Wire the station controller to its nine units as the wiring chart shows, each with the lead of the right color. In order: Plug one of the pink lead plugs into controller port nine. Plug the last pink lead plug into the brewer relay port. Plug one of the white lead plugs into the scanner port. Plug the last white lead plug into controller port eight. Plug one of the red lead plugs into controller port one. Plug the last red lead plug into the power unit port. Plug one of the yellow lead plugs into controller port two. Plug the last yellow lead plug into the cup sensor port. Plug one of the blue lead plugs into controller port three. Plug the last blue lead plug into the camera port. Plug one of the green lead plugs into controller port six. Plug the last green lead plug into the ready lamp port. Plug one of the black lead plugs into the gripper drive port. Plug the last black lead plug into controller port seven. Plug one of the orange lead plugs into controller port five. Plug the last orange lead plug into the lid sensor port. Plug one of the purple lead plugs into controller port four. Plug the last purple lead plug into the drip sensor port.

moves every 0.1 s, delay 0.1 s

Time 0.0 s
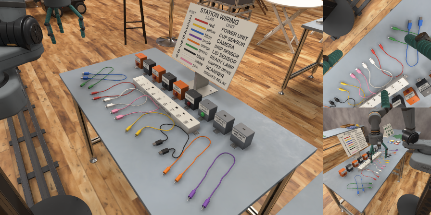C539 R395599494500600501445499583128e391499441

hold
B500496500
B500487500
B500480501
B500484501
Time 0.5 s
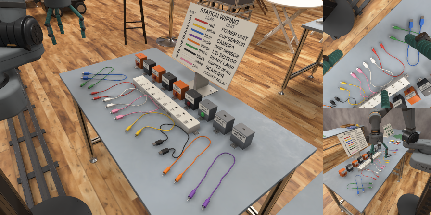C539 R397600490500600500445500583128e394499438

hold
hold
hold
hold
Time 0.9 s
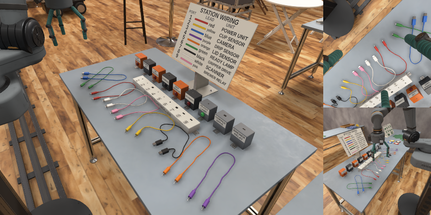C539 R398600489500600501445499583128e395499436

hold
hold
hold
hold
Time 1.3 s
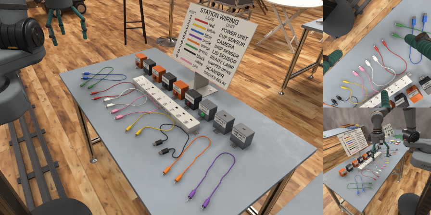C539 R398599489500600501445499583128e395499436

hold
hold
R500502500
R500507500e500507500
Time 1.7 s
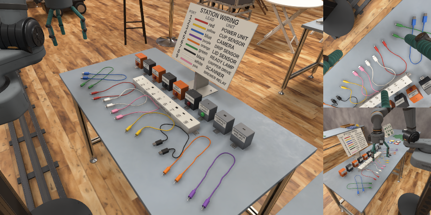C539 R398600489500600501445499583128e395499436

R500514500e500514499
R500520500e500520500
R500525500e500522502
R500526500e500522502
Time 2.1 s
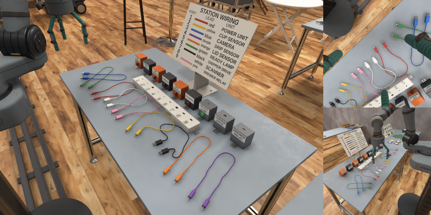C539 R398608489500600501445499583128e395507437

R500523500e500521500
R500520500e500521499
R500520500e500521499
R500520500e500521500
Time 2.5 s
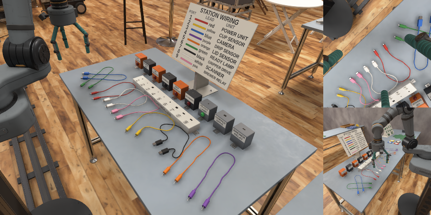C539 R398617489500600501445499583128e395514437

R500521500e500521500
R500521500e500521500
R500521500e500521500
R500519500e500521499
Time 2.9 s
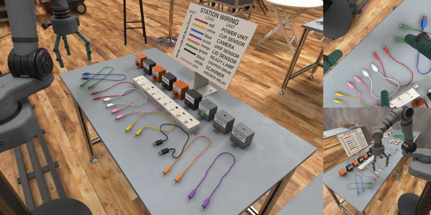C539 R398626489500600501445499583128e395523437

R500515500e500520497
R500509500e500513497
hold
R500500500
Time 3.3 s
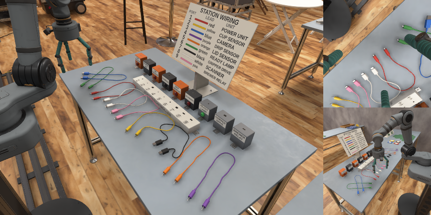C539 R398631489500600501445499583128e395531436

hold
hold
R507500495499491501460
R516498489499482501460
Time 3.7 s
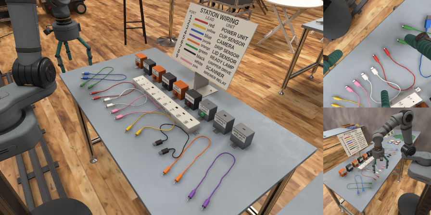C539 R398631489500600501443499582128e395530436

R525497483498472502460
R531497478497463503460
R536498476497458504460
R538501475498456504460
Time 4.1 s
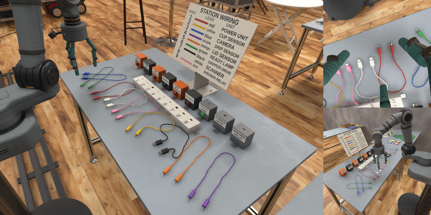C539 R410630481497600497412499548102e401530432

R539505474498455504460
R539509473499454503460
R539514474501454504465
R539519474502454505500
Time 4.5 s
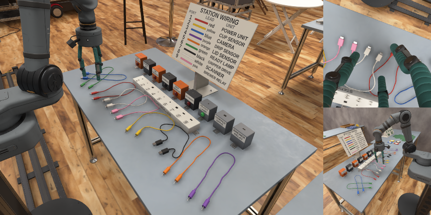C539 R429633468495600493404494473062e413532425

R539524474503454505500
R537528474503455505500
R534529476504459505500
R531527479504464505500
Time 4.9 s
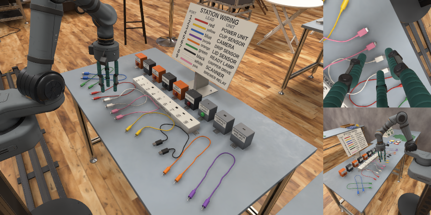C539 R443644458492599493436490424045e422534423

R525522484503471504500
R517515489502479503500
R508507495501489501500
R503502498
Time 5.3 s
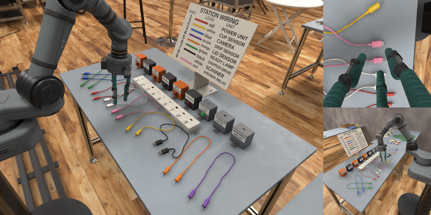C539 R453652451488599494470490405045e433540422

hold
hold
R502511498501498500494
R504523496501497500500
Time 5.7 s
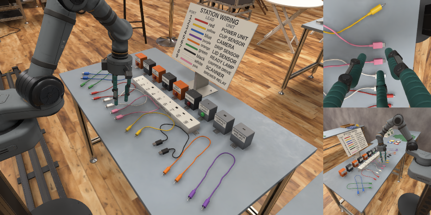C539 R453654451489599494472491405044e434540423

R506531495500496499500
R505532495500496499500
R502529496
R501523497501498500500
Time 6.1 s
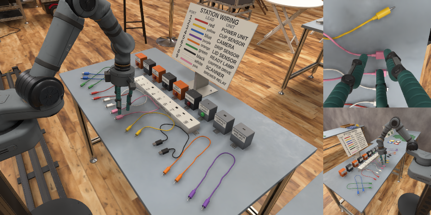C539 R455667449490599493476491403039e440547427

R500517498
R499513499
R499508499
R499505500
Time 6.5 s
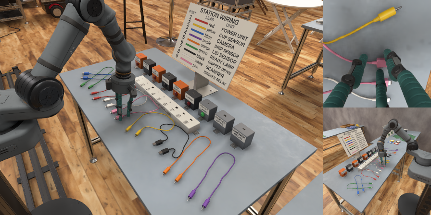C539 R455673449490599494477492403039e442550429

R500503500
hold
hold
hold
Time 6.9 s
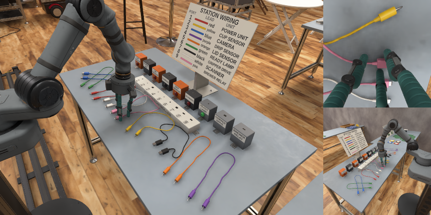C539 R455673449491599494477492403038e442550429

R499502500
R498501500499500501461
hold
hold
hold
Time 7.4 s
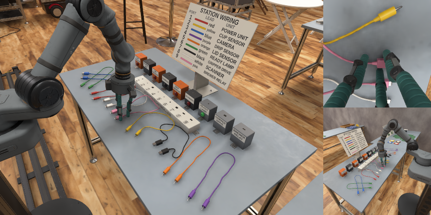C539 R455673449491599494477492403031e442550430

R499500501500500500500
hold
hold
hold
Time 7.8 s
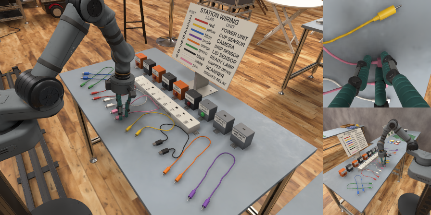C539 R454673449490599494477492403023e442550430

hold
hold
R501488500
R504475501501500499500
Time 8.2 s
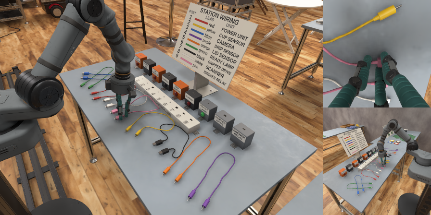C539 R454673449490599494477491403022e441549429

R514463503504501496500
R526459506508502492500
R541464510512504487500
R551474512515504484500
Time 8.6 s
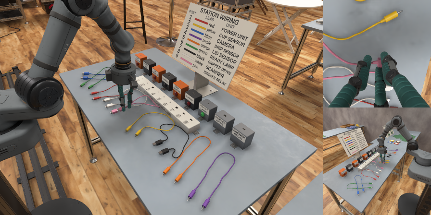C539 R460659450497600500476500403022e437542421

R555481510516504482500
R554484507517504480500
R552486503517505479500
R550488499516505479500
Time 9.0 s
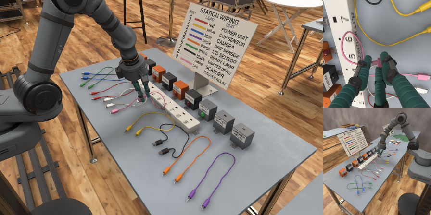C539 R486649454527593525474532409022e436538408

R547490495515504479500
R544492491514504479500
R539494486513504478500
R534495482512503477500
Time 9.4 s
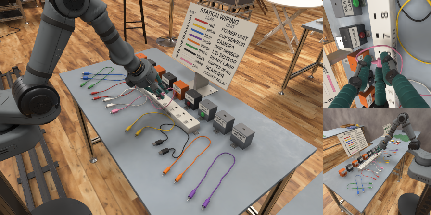C539 R505645451555573540482557420022e442541404

R527497479511502476500
R520500477510500476500e533540495
R511504476508499475500e528552491
R504506475507497475500
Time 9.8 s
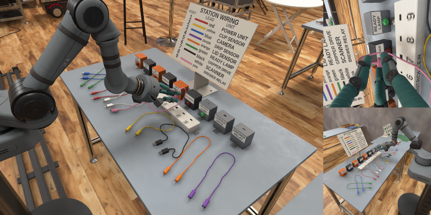C539 R515644443574548547500570429022e452551403

R507510476505496477500
R515515480504495480500
R525518486503497487500
R530517491501499495500
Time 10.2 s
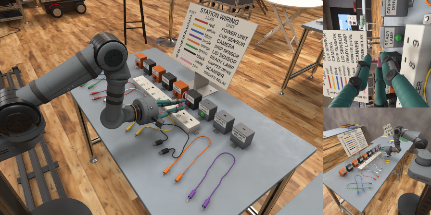C539 R521649433583515554530570435022e465581393

R523516497
R512516499
R504511500
R501504500
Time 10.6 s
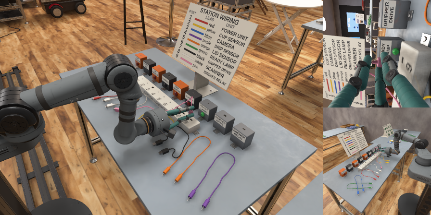C539 R529654431583512555532570436022e468587390

hold
hold
hold
hold
